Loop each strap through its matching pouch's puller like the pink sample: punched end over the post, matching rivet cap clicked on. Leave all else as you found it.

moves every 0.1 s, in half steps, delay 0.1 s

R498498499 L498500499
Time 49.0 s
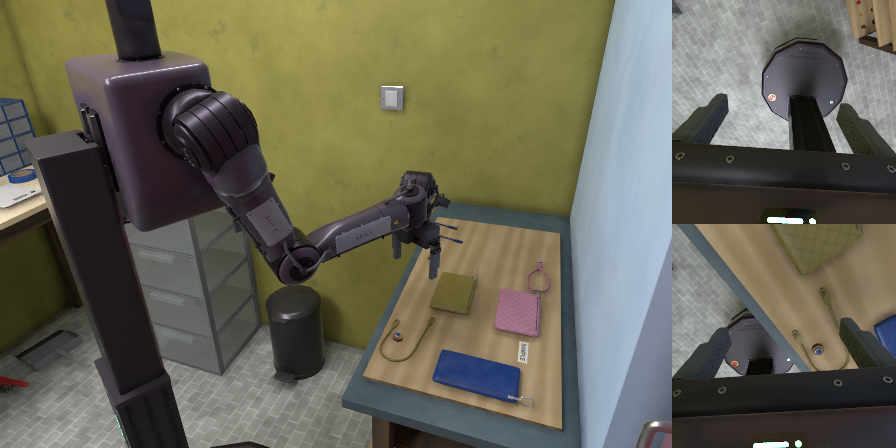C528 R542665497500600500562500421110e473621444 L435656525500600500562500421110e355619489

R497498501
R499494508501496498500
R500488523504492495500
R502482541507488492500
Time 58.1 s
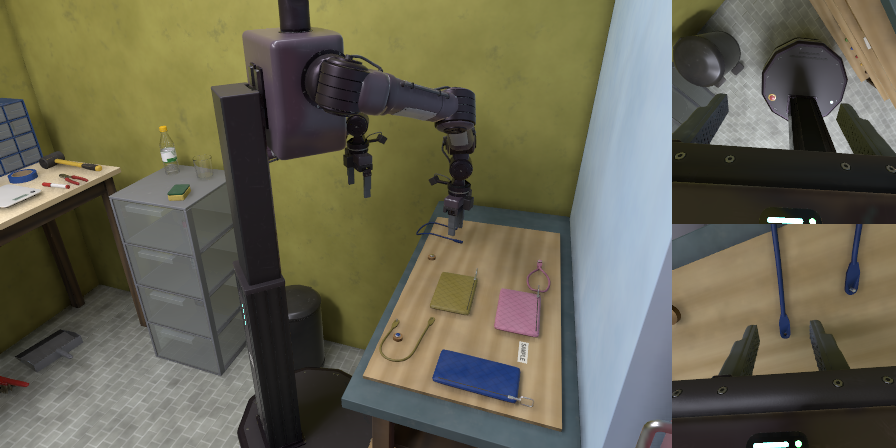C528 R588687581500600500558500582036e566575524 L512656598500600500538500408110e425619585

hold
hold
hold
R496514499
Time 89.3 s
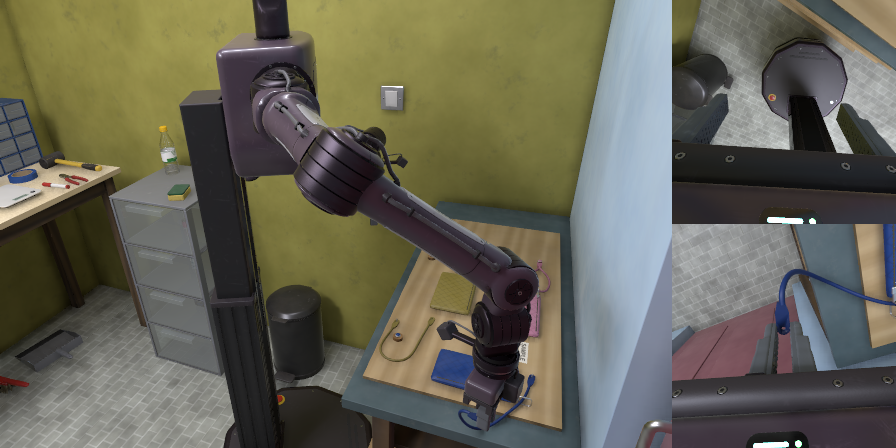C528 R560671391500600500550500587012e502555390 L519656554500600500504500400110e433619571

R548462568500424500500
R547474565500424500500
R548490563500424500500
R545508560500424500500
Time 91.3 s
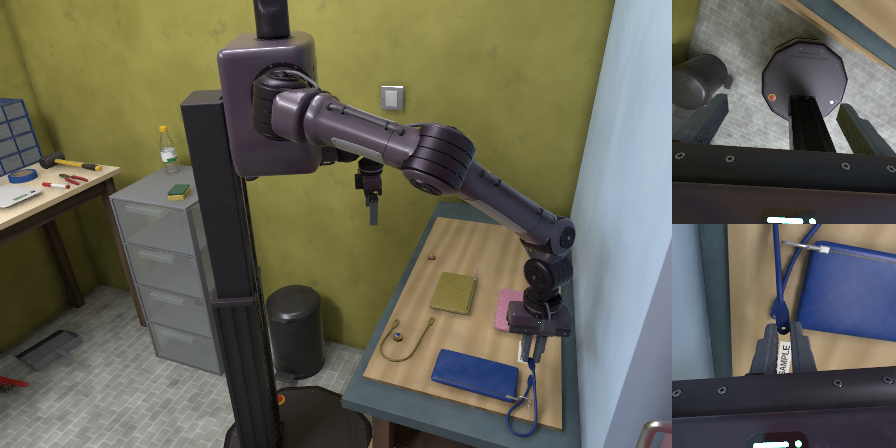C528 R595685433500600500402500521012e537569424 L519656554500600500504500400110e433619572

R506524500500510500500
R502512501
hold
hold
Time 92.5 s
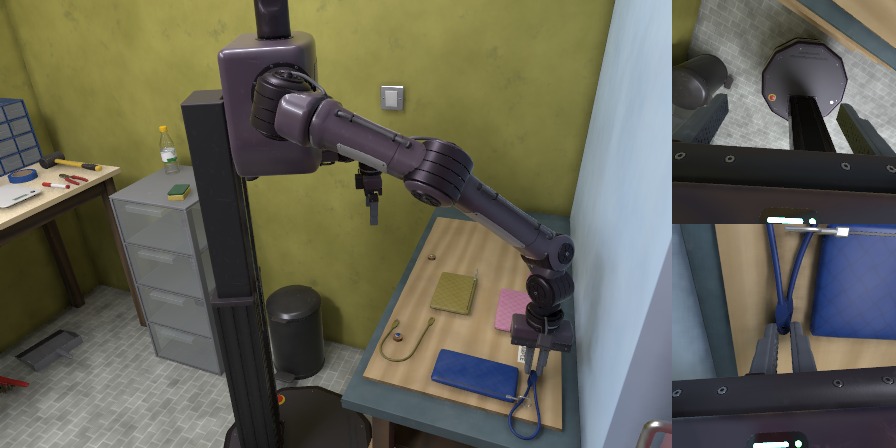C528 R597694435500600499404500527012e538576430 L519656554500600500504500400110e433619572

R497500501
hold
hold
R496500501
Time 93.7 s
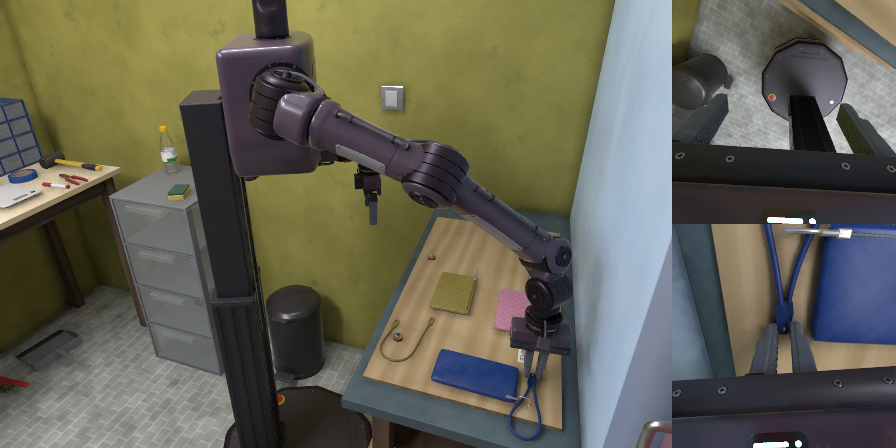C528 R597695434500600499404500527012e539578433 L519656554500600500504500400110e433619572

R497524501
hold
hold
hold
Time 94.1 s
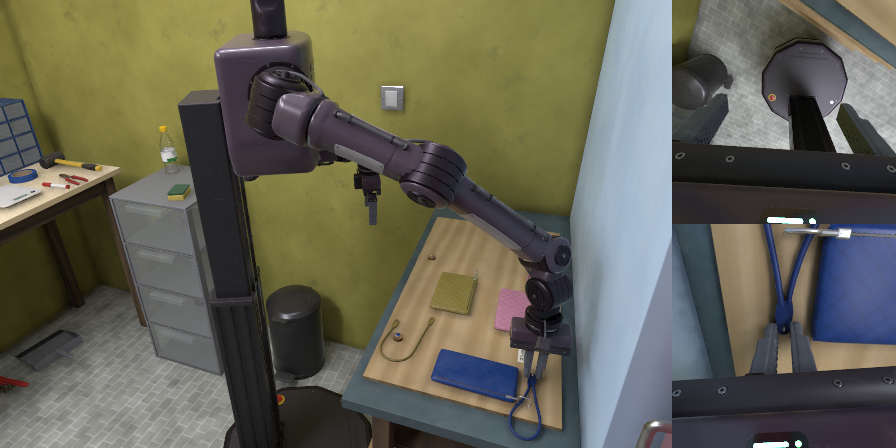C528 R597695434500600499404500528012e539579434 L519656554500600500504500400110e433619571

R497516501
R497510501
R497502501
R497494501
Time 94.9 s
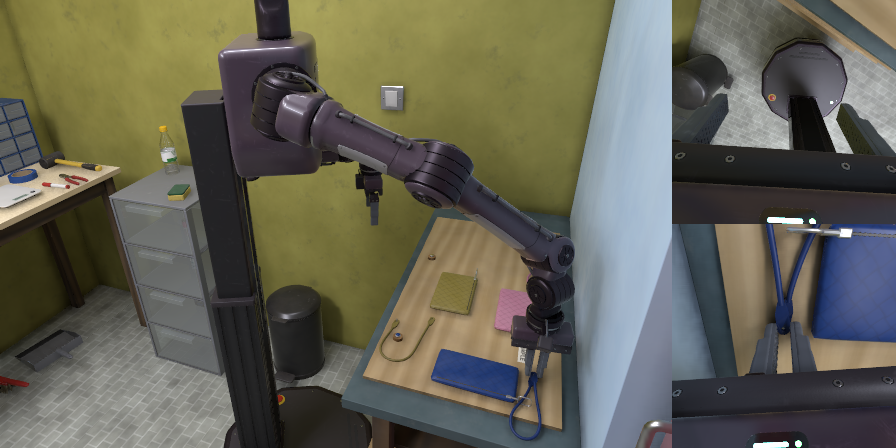C528 R597693434500600499404500527012e538575430 L519656554500600500504500400110e433619572

hold
hold
hold
hold
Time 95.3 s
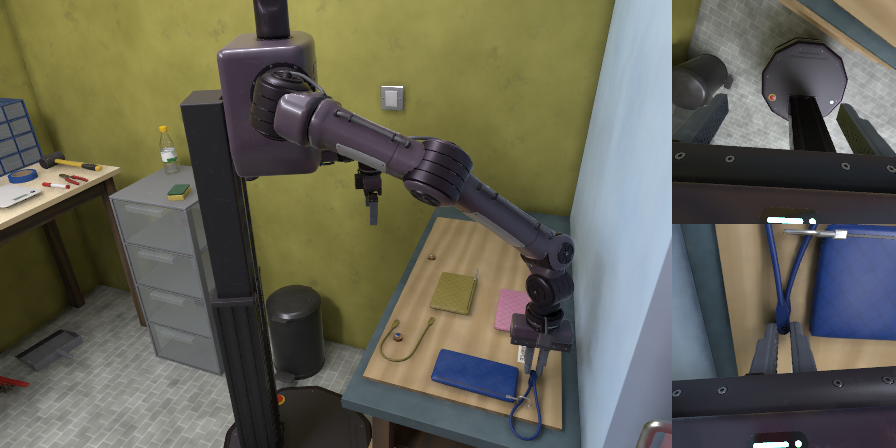C528 R597693434500600499404500527012e538575430 L519656554500600500504500400110e433619572

R496490499
R495480496
R494482494
R494490492
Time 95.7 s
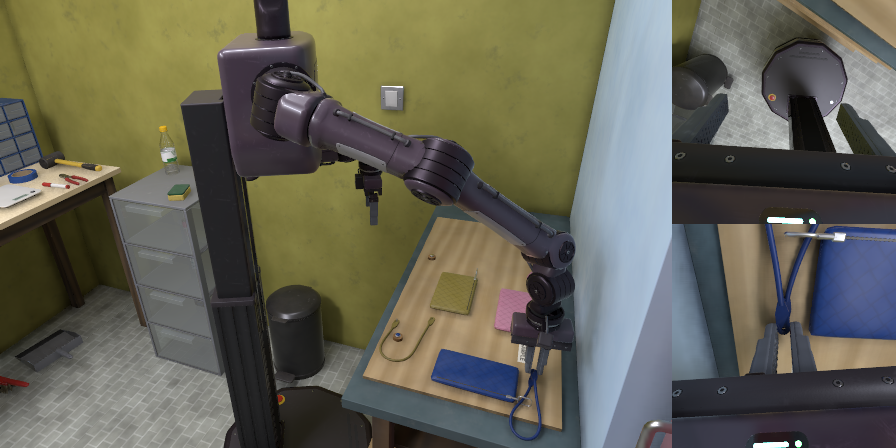C528 R597690434500600499404501527012e538573427 L519656554500600500504500400110e433619572

hold
R498496499
hold
hold
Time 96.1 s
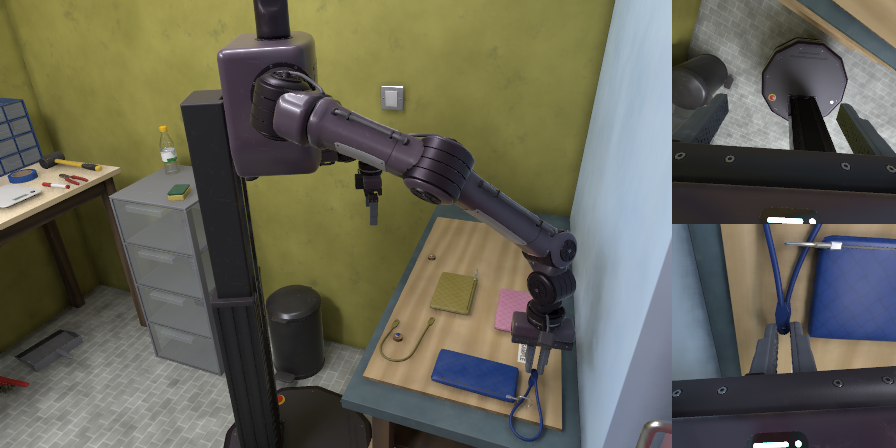C528 R596690433500600500404500527012e538572427 L519656554500600500504500400110e433619572

R501504509
R505510517
R502512513
R498510506
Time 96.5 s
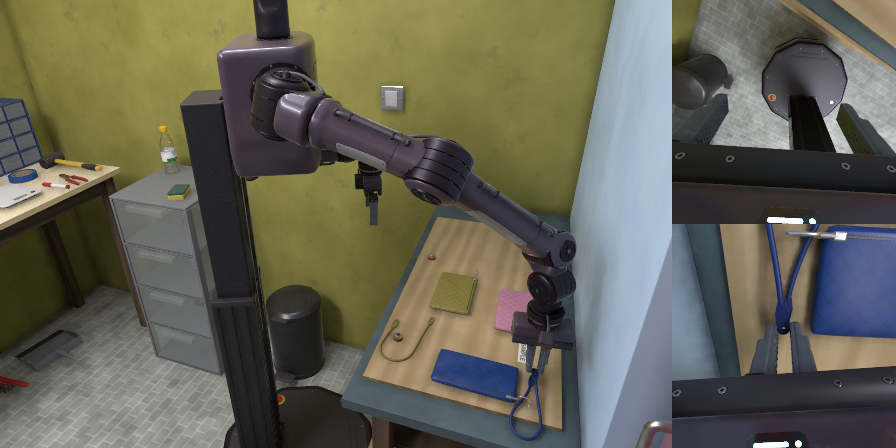C528 R597692435500600499404500527012e538575430 L519656554500600500504500400110e433619572

R497510501
R496508499
hold
hold
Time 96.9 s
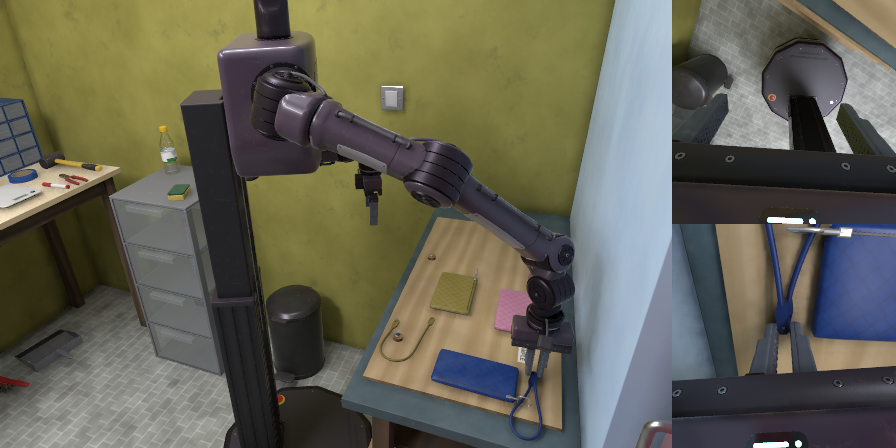C528 R597694434500600500404500527012e538576431 L519656554500600500504500400110e433619572

hold
R497500501
R497504501
R497506501
R497504501
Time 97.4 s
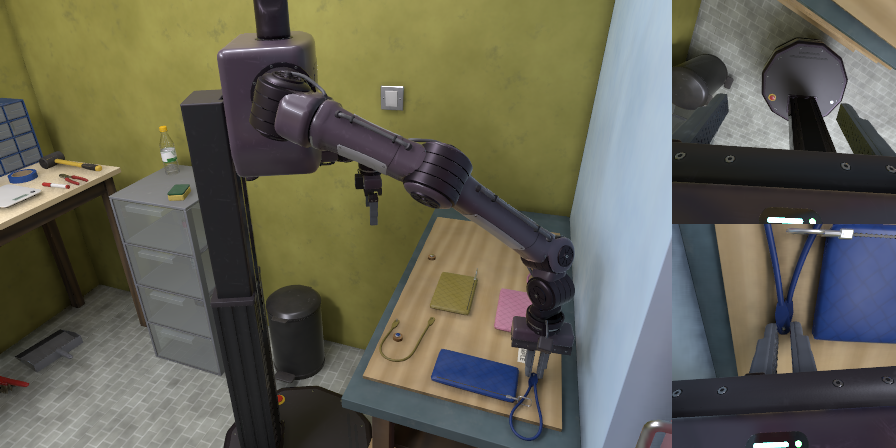C528 R597695434500600499404500527012e538577432 L519656554500600500504500400110e433619572

R497506501
R497510501
R497514503
R495518502
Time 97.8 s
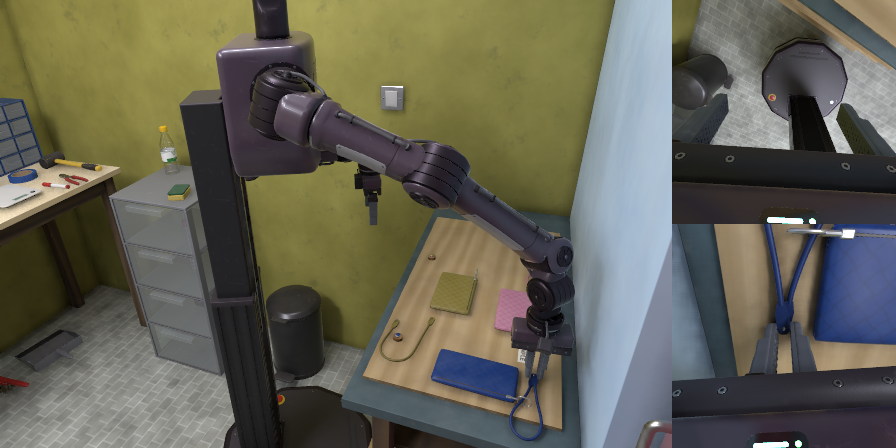C528 R598695434500600499404501527012e539578433 L519656554500600500504500400110e433619572

R496522501
R496524501
hold
hold
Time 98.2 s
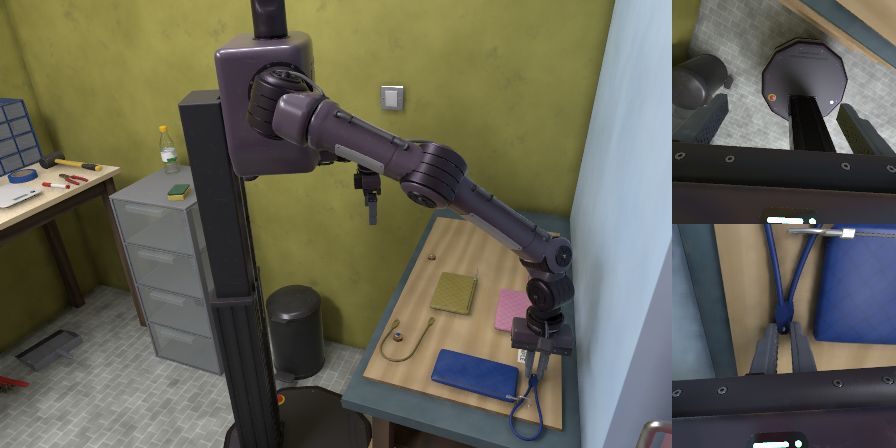C528 R598695434500600499404501528012e539579435 L519656554500600500504500400110e433619571

hold
R496518501
R495510502
R495502502
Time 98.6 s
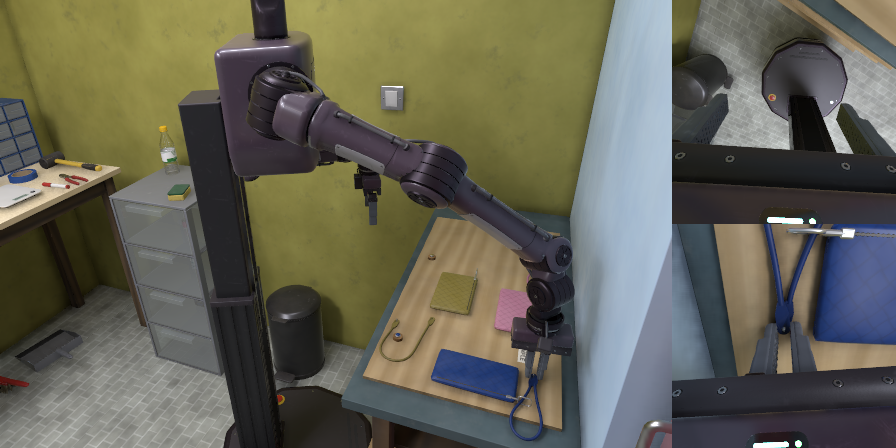C528 R598695434500600499404500527012e539578434 L519656554500600500504500400110e433619571

R495496502
R495488502
R495482502
R496484501
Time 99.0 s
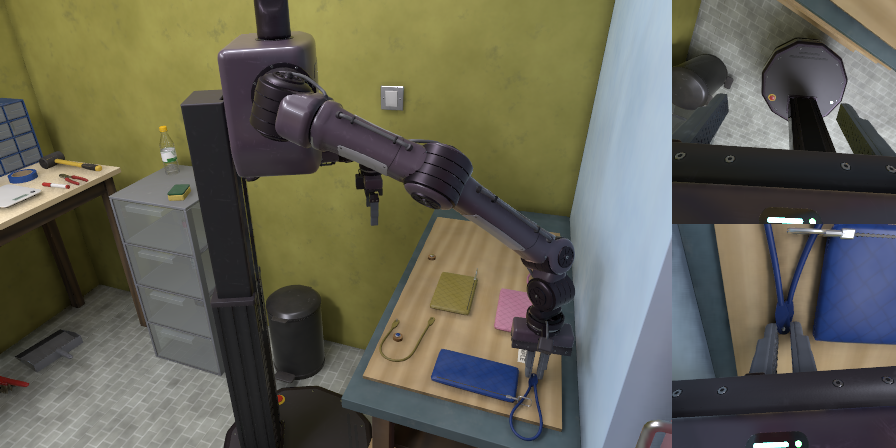C528 R598694434500600500404500527012e538576430 L520656554500600500504500400110e433619572

hold
hold
hold
hold
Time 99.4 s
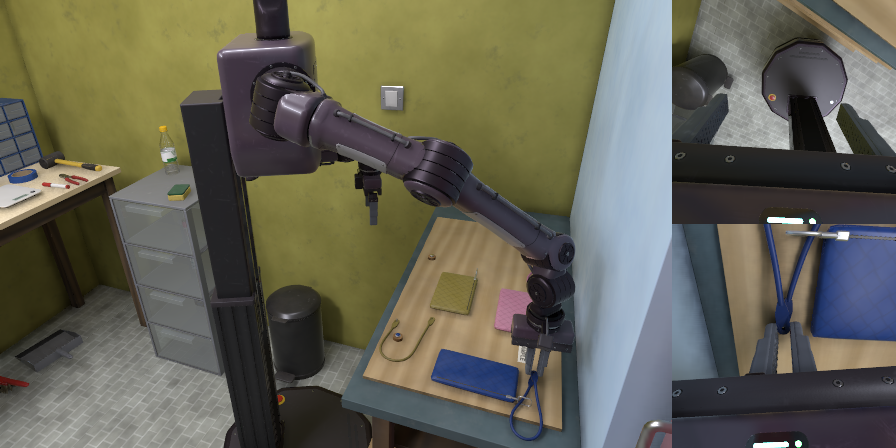C528 R597693434500600500404500527012e538575430 L519656554500600500504500400110e433619572

R497498503
R497492501
R496484499
R496482494
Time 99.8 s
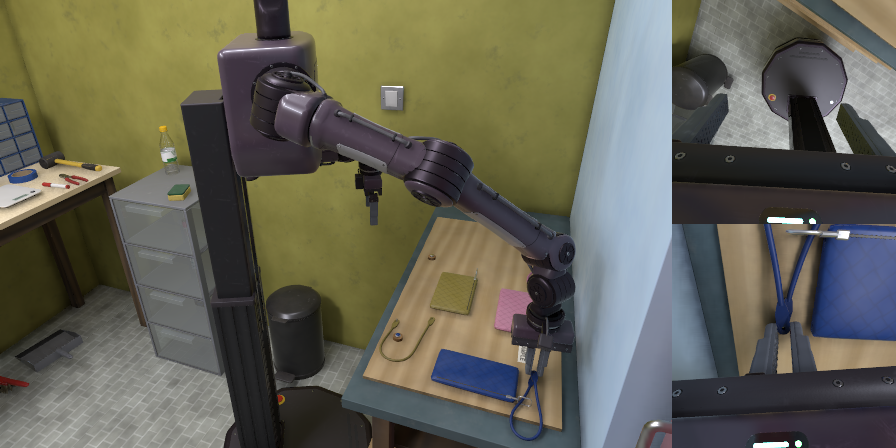C528 R597692434500600499404500527012e538574429 L519656554500600500504500400110e433619572

R494486492
R494492494
hold
hold
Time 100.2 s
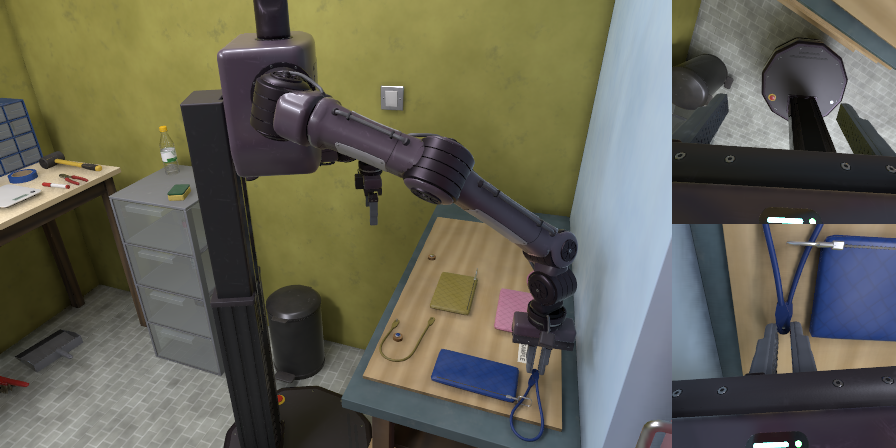C528 R597690432500600500404500527012e538573427 L519656554500600500504500400110e433619572

hold
R500504511
R504510518
R502512513
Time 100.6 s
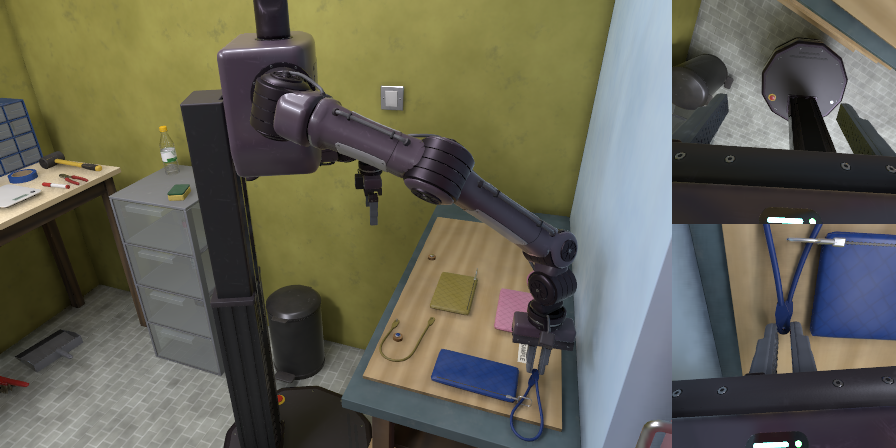C528 R598691434500600500404500527012e538574429 L519656554500600500504500400110e433619572

R499510504
R498508499
R496508499
R494504498
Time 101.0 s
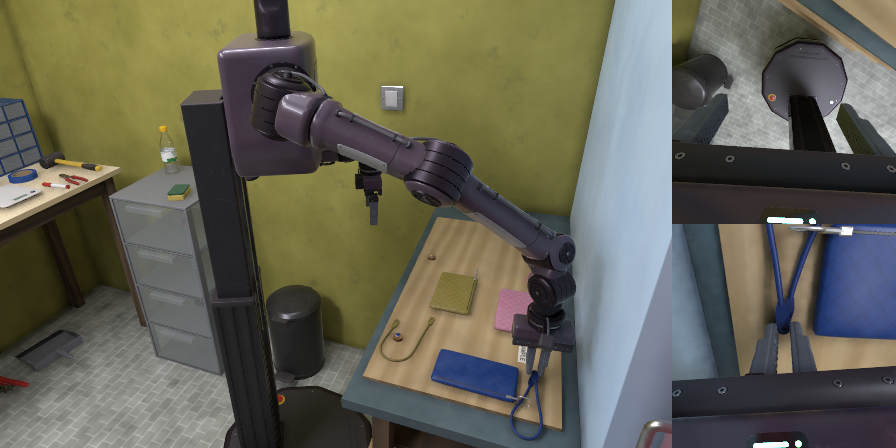C528 R598693435500600500404500527012e539576431 L519656554500600500504500400110e433619572

hold
hold
hold
R495490496
R493480495
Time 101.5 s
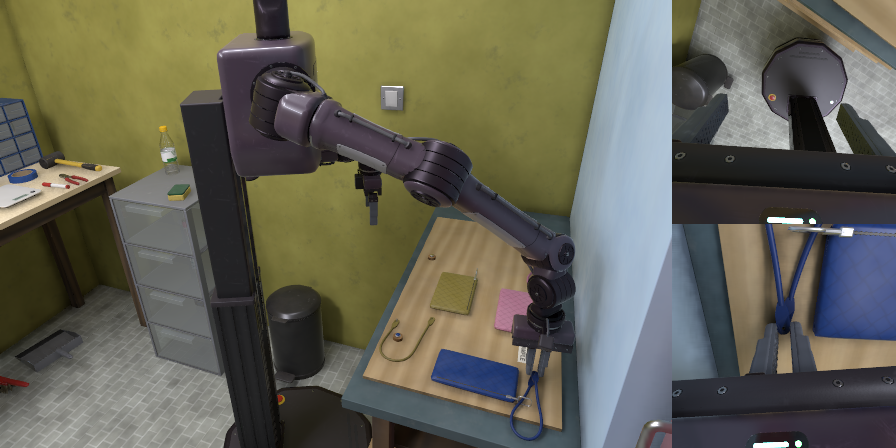C528 R598693434500600499404500527012e538575430 L519656554500600500504500400110e433619572

R494478492
R494484492
hold
R497496501
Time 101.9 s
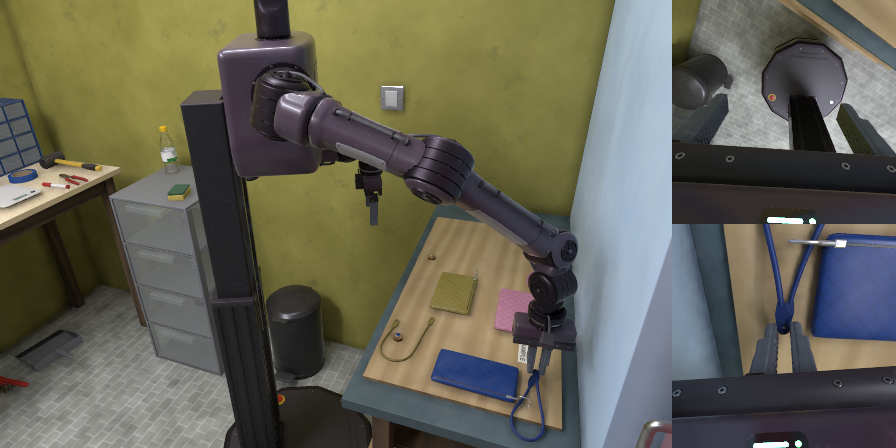C528 R597690432500600499404500527012e538573427 L519656554500600500504500400110e433619572

hold
hold
R499504510
R500510517
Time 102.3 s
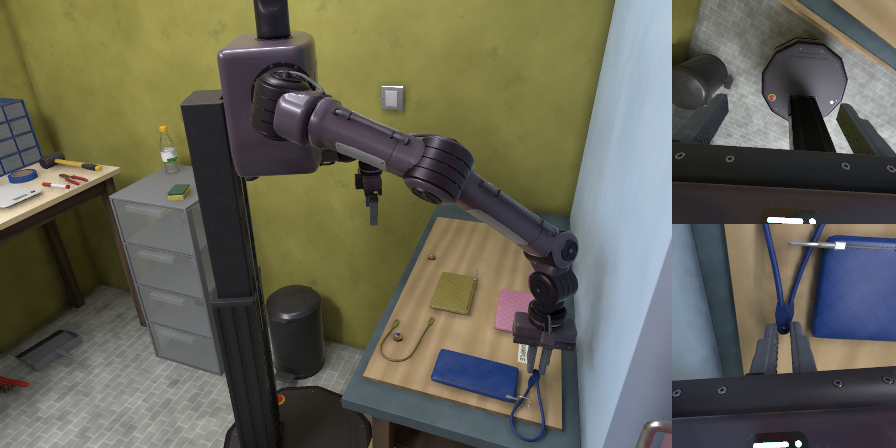C528 R597690432500600499404500527012e538573428 L519656554500600500504500400110e433619572

R499512515
R498510506
R498508499
R497508497
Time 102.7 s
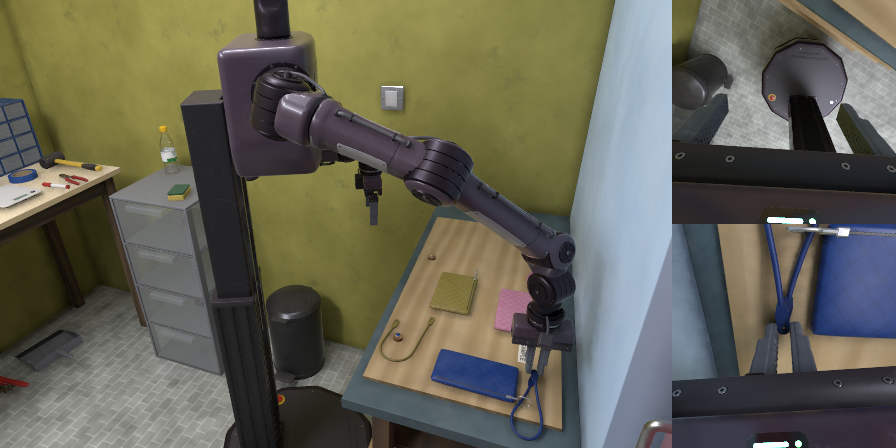C528 R598693435500600500404500527012e539576431 L519656554500600500504500400110e433619572

hold
hold
hold
R495492496499502502500
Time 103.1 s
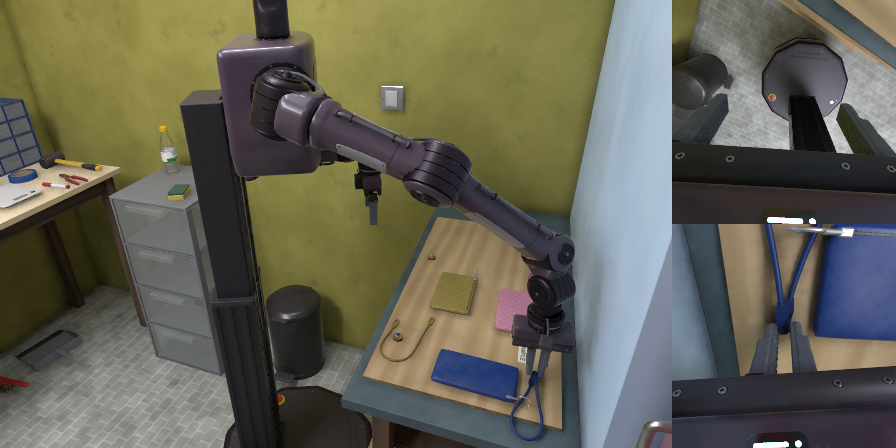C528 R598693434500600500404501527012e539576431 L519656554500600500504500400110e433619572

R494480494
R494478494500500500500
R494482494
R493490495
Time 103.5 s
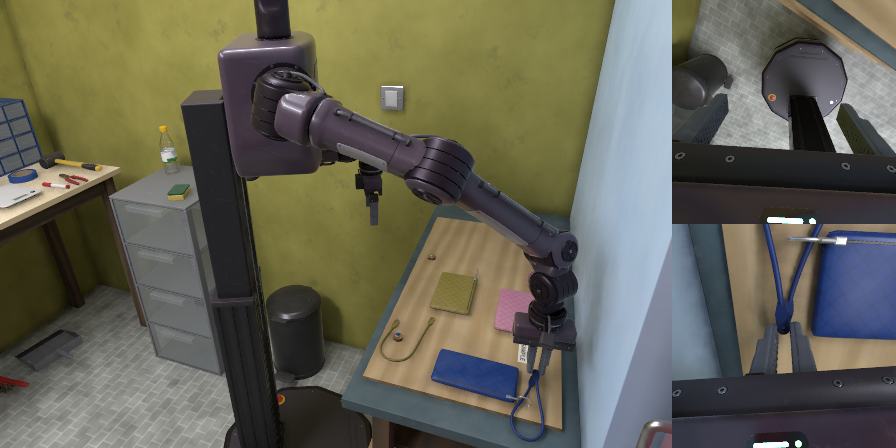C528 R597690433500600499404500528012e538573428 L519656554500600500504500400110e433619572

hold
hold
hold
R500502506
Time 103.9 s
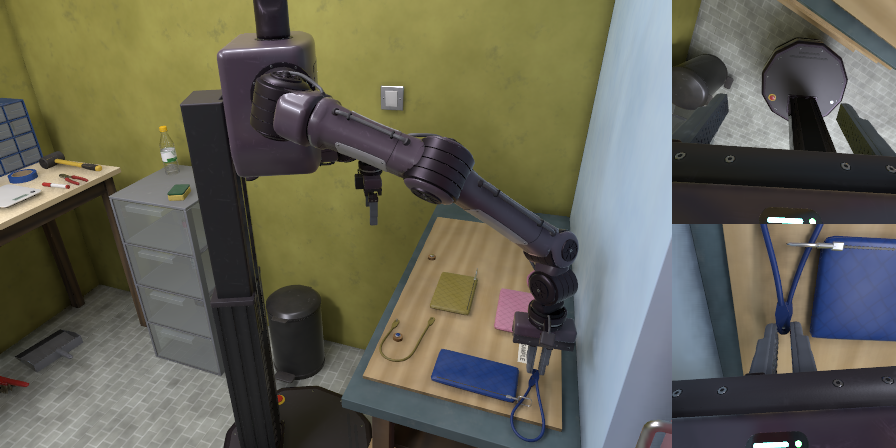C528 R597690432500600499404500528012e538573428 L519656554500600500504500400110e433619572

R502508513
R502510513
R499508508
hold
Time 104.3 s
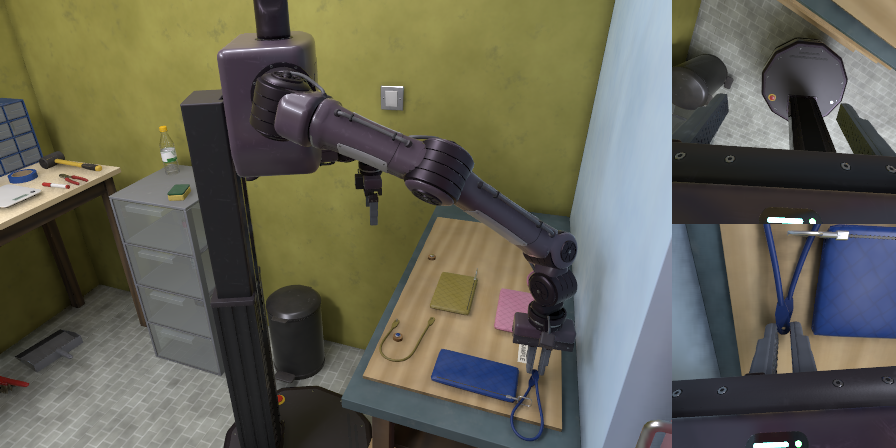C528 R598692434500600499404500528012e539575431 L519656554500600500504500400110e433619572

R497500501
hold
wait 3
R496498501
R496500501
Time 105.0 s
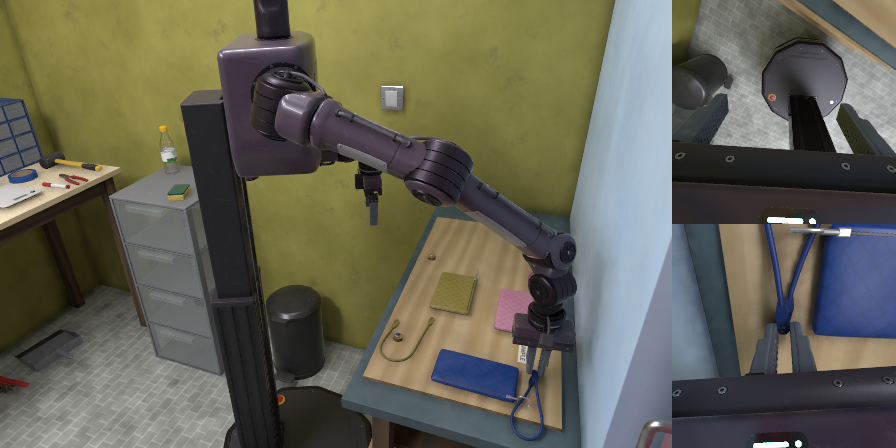C528 R598693434500600499404500528012e539575431 L519656554500600500504500400110e433619572

R496502499
R496504499
hold
R497502503
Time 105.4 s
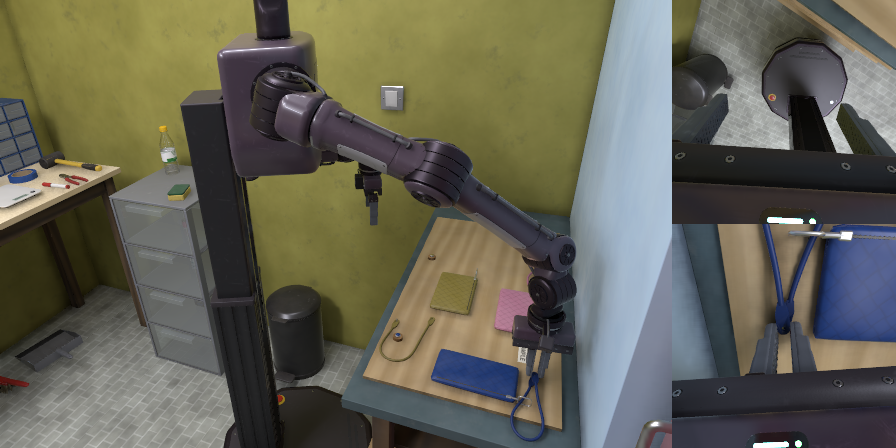C528 R598694434500600499404500528012e539576431 L519656554500600500504500400110e433619572

hold
hold
hold
R497500501
R496502501
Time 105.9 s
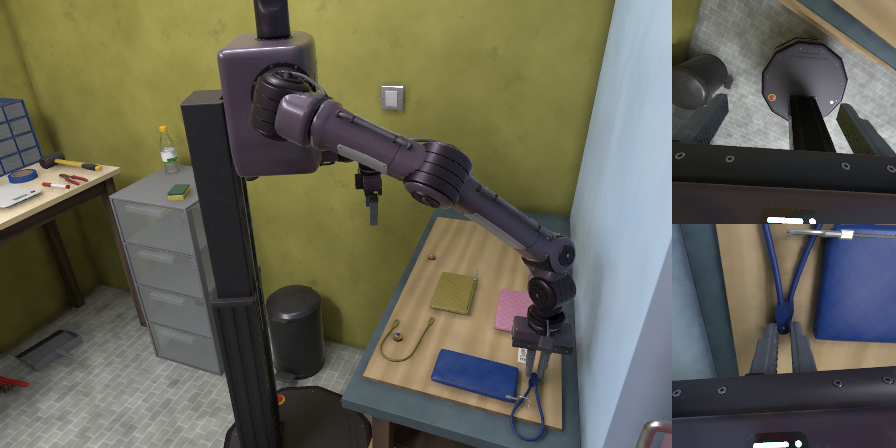C528 R598694434500600499404500528012e539577432 L519656554500600500504500400110e433619572

R496504501
R497504501
R497508503
R497512503
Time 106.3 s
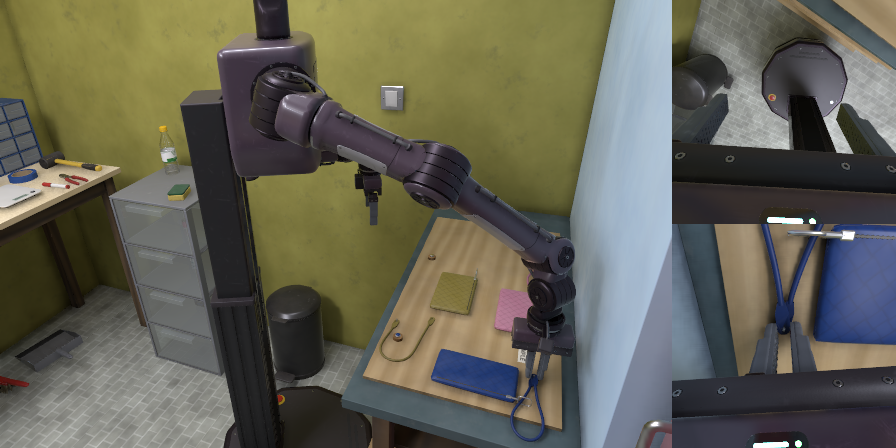C528 R598695434500600499404500528012e539578433 L519656554500600500504500400110e433619572

R497514503
R497518501
R496522501
R496524501
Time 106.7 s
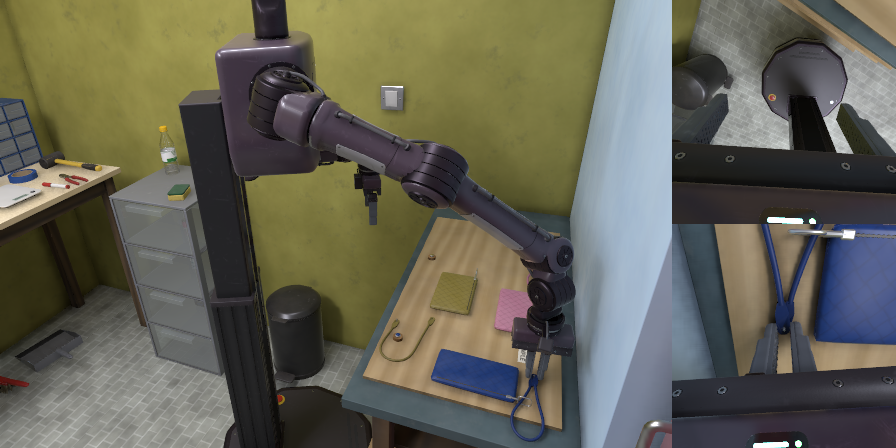C528 R598695434499600499404500528012e539579435 L519656554500600500504500400110e433619571

hold
hold
R496528501
R496532501
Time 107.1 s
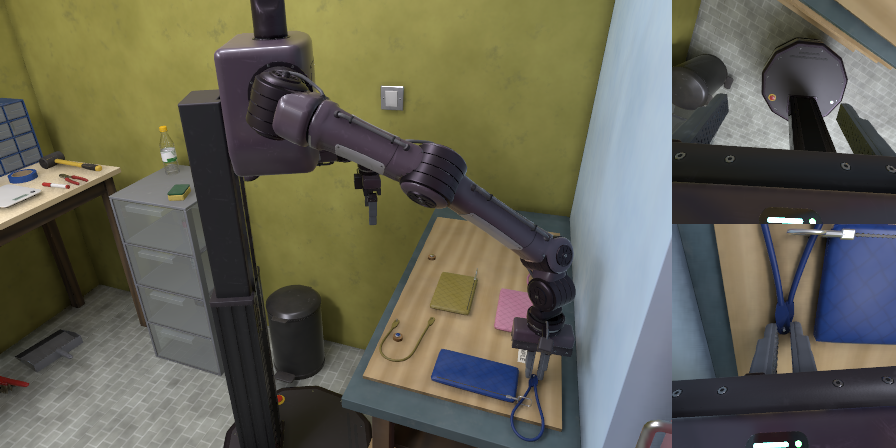C528 R598695434499600499404500528012e539579436 L519656554500600500504500400110e433619571

R496534501
R496538501
R496540501
R496544501
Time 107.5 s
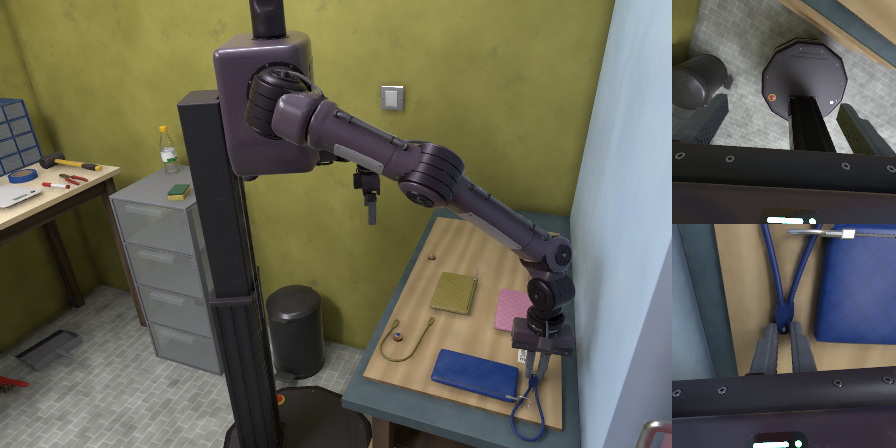C528 R598695434500600498404500528012e539580437 L518656554500600500504500400110e433619571

hold
hold
hold
R496536501
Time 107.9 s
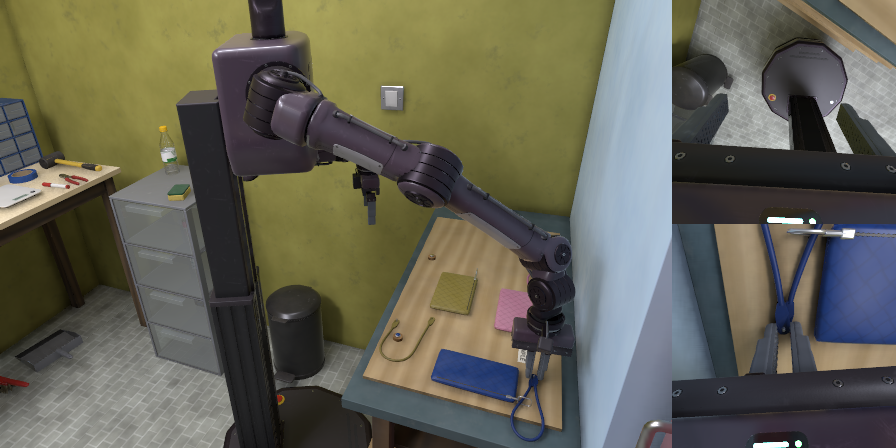C528 R598695434500600498404500528012e539581438 L518656554500600500504500400110e433619571

R496528501
R496520501
R495512502
R495504502
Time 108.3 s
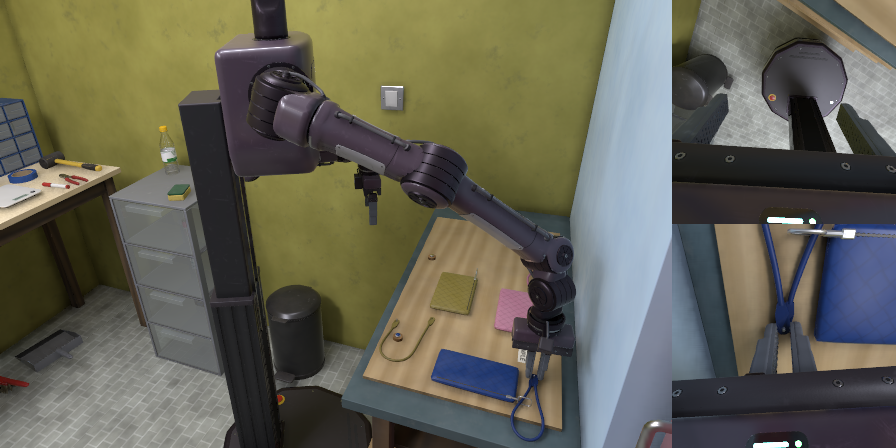C528 R598695434499600499404500528012e539579435 L519656554500600500504500400110e433619571

R495496502
R496488501
R496482501
hold
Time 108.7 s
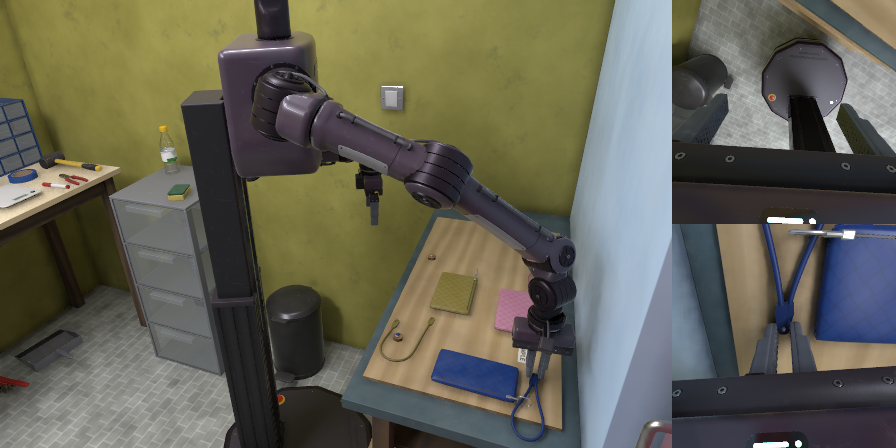C528 R598694434500600499404500528012e539576431 L519656554500600500504500400110e433619572

R495494502
hold
hold
hold
hold
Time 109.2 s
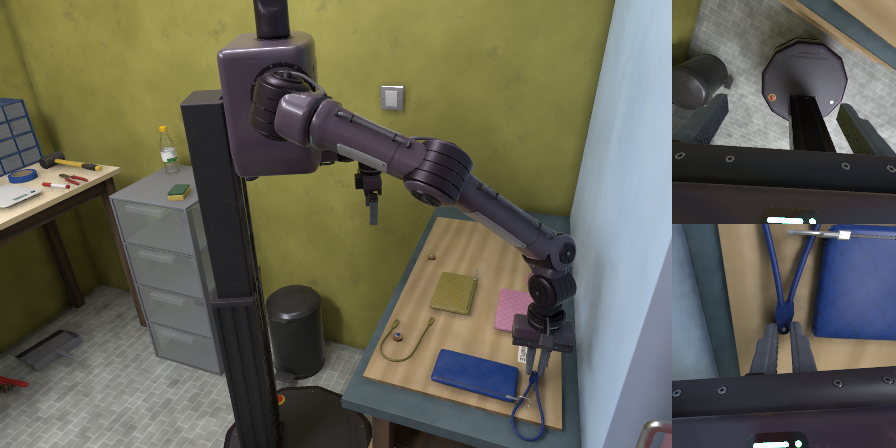C528 R598693434500600499404500528012e539576431 L519656554500600500504500400110e433619572

hold
R496498501
hold
hold
hold
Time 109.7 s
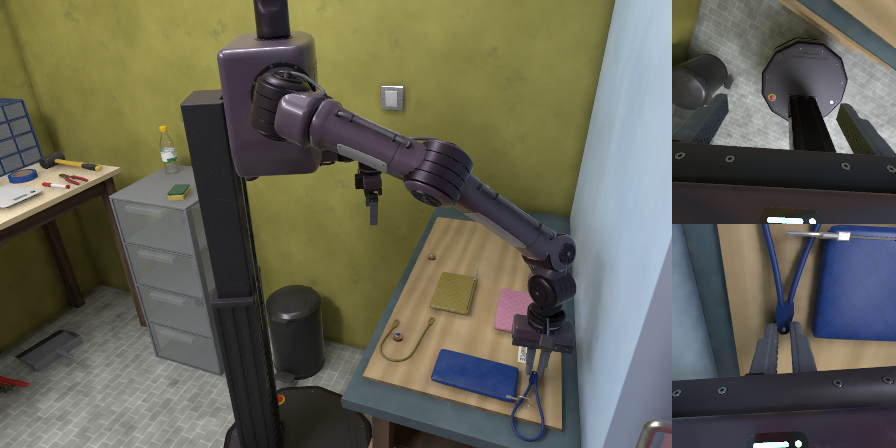C528 R597693434500600499404500528012e538576431 L519656554500600500504500400110e433619572

R497504501
R497508501
R496508501
R497506501500500500510
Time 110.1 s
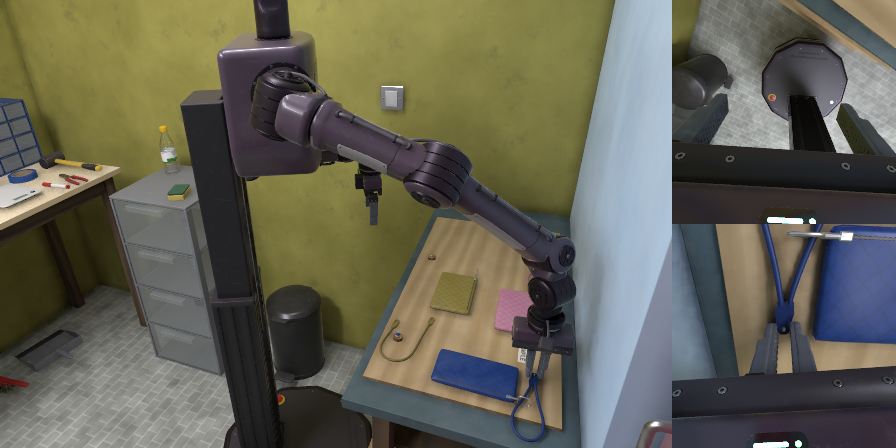C528 R597695434500600499404500528012e538577432 L519656554500600500504500400110e433619572

R497502503500500500508
hold
hold
R497496501
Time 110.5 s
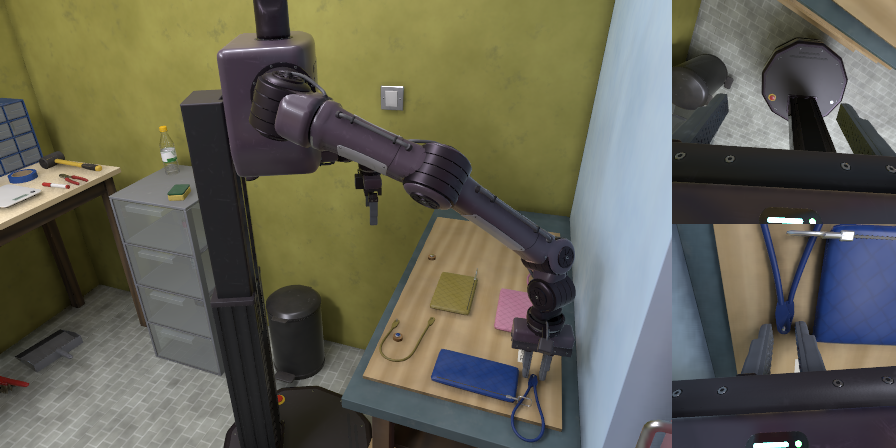C528 R597695434499600499404500528020e539578433 L519656554500600500504500400110e433619572

R497478501
R495456502
R492430504
R485416505500500500504
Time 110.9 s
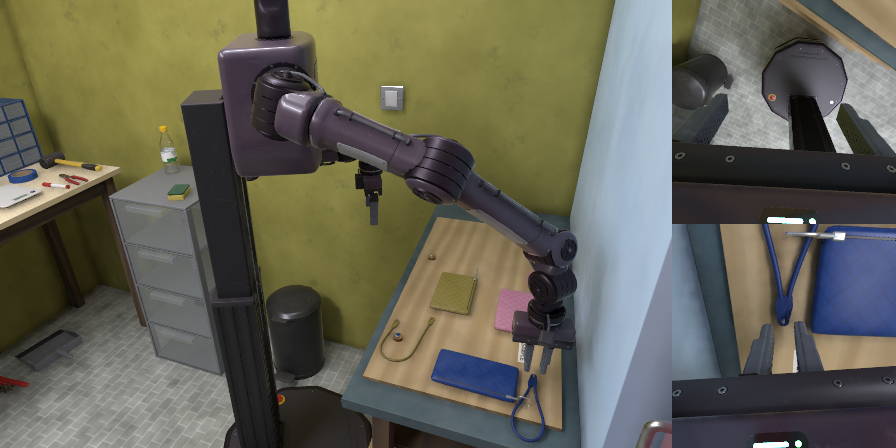C528 R597687434500600499404500528020e538570426 L519656554500600500504500400110e433619572

R462426518
R433448534
R413472542
R405490547
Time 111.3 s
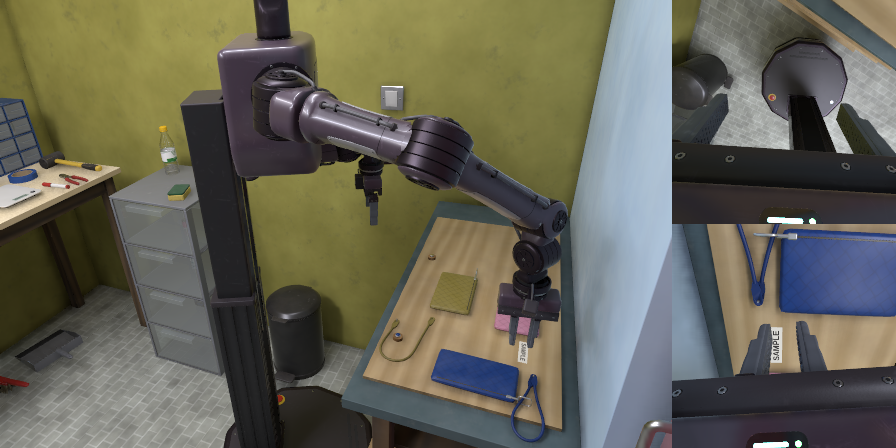C528 R584675440500600499404500528024e531560413 L519656554500600500504500400110e433619572

R402498550
R402500550
R402500550
R402500548
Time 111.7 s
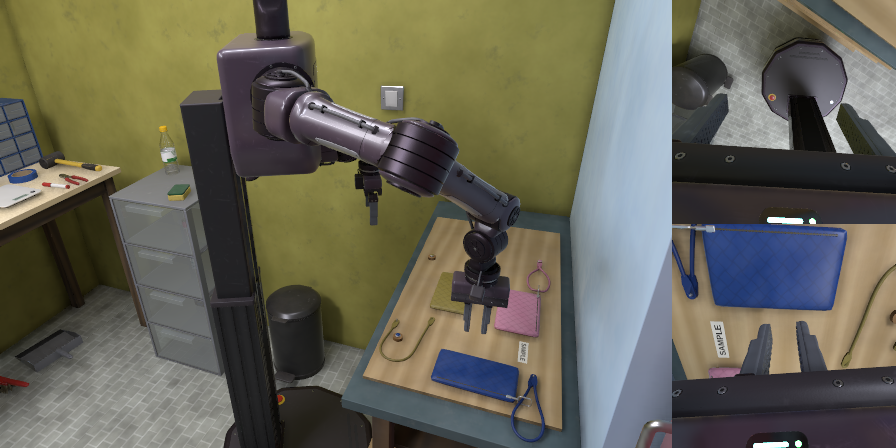C528 R563675451500600499404500528024e525560406 L519656554500600500504500400110e433619572

R402500548
R402502548
R405512547
R412524545e509522512
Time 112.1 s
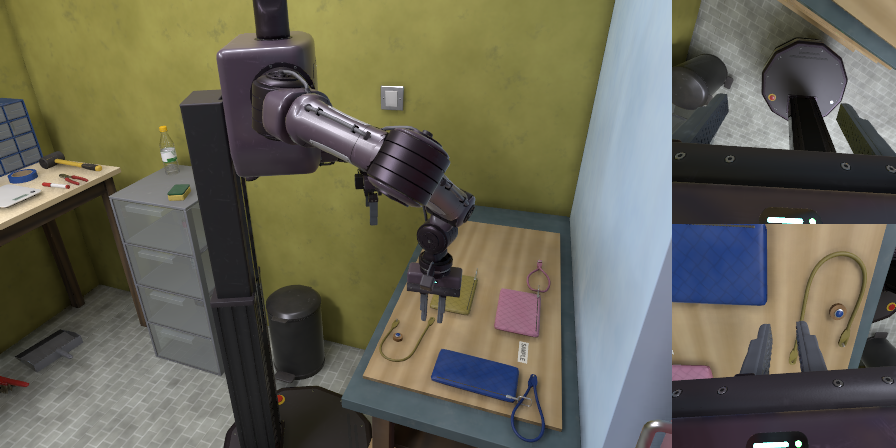C528 R542676461500600499404500528024e522563404 L519656554500600500504500400110e433619572

R427538538e514528520
R448546526e514532522
R467542516
R482530509
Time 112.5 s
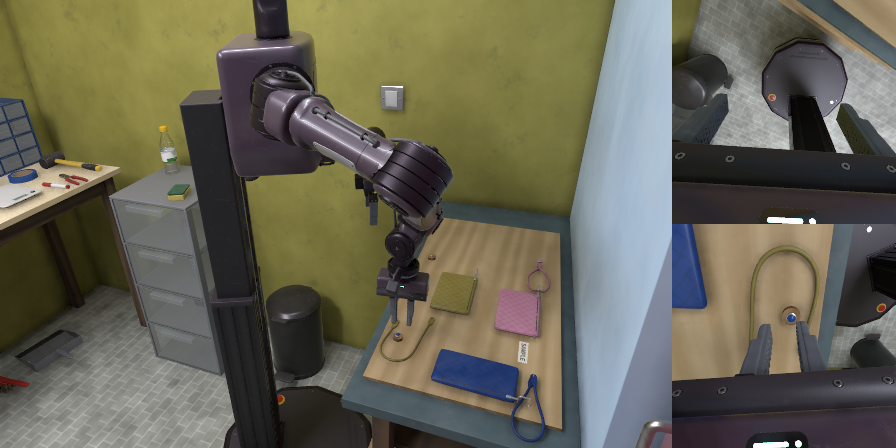C528 R530685467500600499404500528024e525569408 L519656554500600500504500400110e433619572

R490516503
hold
hold
R499498502
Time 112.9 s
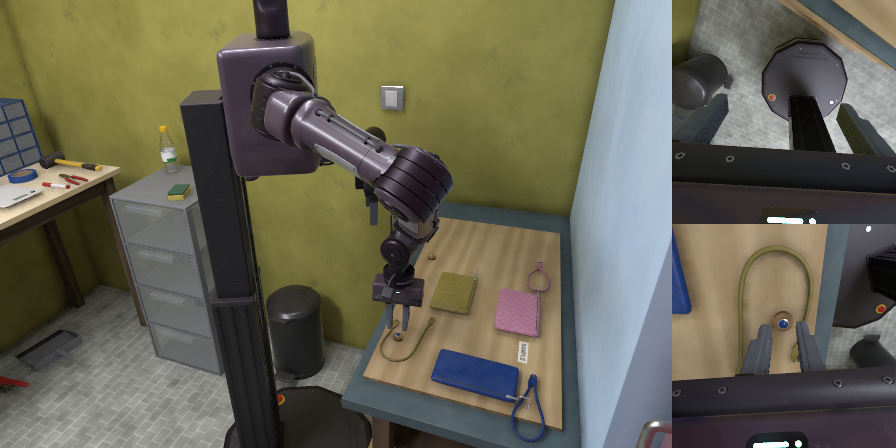C528 R529687467499600499404500528024e525571409 L519656554500600500504500400110e433619572

hold
hold
R499498502
R501498503
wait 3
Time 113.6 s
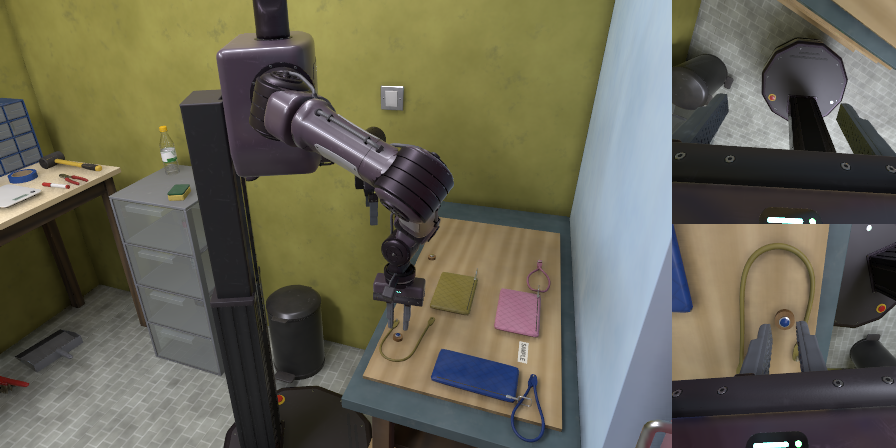C528 R529687467499600499404500528024e525571409 L519656554500600500504500400110e433619572

R497512501
R497524503
R496524505
R499518504
